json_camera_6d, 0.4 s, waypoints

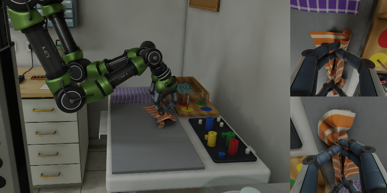R 81 59 1193, -5 94 33, -99 -1 -13, 0, tips 0 -3 140, 12 8 144, -12 7 144. L 68 14 1317, -4 94 34, 99 0 12, 0, tips 0 2 139, 12 -8 145, -12 -8 144. Base. Camera 513, 2 -94 -34
{"right": {"position": [0.081, 0.059, 1.193], "rotation": [0.118, 0.337, -0.934, -0.992, -0.009, -0.129], "gripper": 0.000, "thumb": [0.000, -0.003, 0.140], "index": [0.012, 0.008, 0.144], "middle": [-0.012, 0.007, 0.144]}, "left": {"position": [0.068, 0.014, 1.317], "rotation": [-0.115, -0.342, 0.933, 0.992, 0.003, 0.123], "gripper": 0.000, "thumb": [0.000, 0.002, 0.139], "index": [0.012, -0.008, 0.145], "middle": [-0.012, -0.008, 0.144]}, "base": [0.000, 0.000, 0.000]}

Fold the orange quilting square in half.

{"right": {"position": [0.096, 0.076, 1.200], "rotation": [0.118, 0.338, -0.934, -0.991, -0.019, -0.132], "gripper": 0.000, "thumb": [0.000, 0.019, 0.126], "index": [0.012, -0.012, 0.134], "middle": [-0.012, -0.013, 0.134]}, "left": {"position": [0.083, 0.031, 1.325], "rotation": [-0.121, -0.336, 0.934, 0.991, 0.010, 0.132], "gripper": 0.000, "thumb": [0.000, -0.017, 0.127], "index": [0.012, 0.013, 0.133], "middle": [-0.012, 0.012, 0.133]}, "base": [0.000, 0.001, 0.000]}
